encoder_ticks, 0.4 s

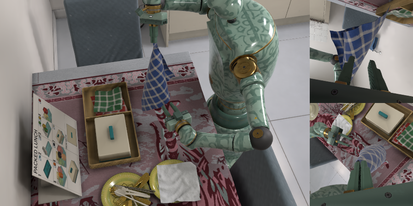R joints 108 6 -44 87 144 -137 -94, 462 41 461, 8 48 -87, 77 -59 -25, 2. L joints 75 85 -89 115 -12 51 -129, 437 233 222, 27 -96 -10, 96 27 1, 29. Torso joints 252. Base. Camera 675 1278 1629, -10 -61 -79, -98 19 -1
3272,2116,1542,3035,3687,493,984,2,2907,3017,1034,3358,1916,2625,575,29,252,0,0,2048

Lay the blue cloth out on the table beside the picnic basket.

3272,2116,1542,3036,3687,493,983,0,2885,3005,1028,3344,1937,2631,532,29,252,0,0,2048
